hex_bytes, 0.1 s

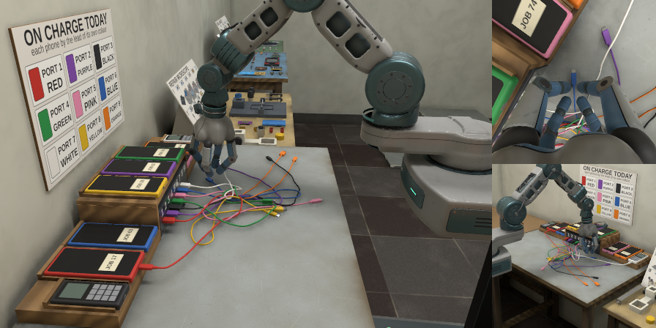R -90 477 999, -7 99 11, 97 9 -23, 22, tips 0 -20 158, 21 0 157, 0 20 157, -21 0 158. Base. Camera 530, 0 42 91, 100 0 0

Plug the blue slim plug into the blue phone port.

8087F6815800800800DCA800800800800800800800800800800800800800800800
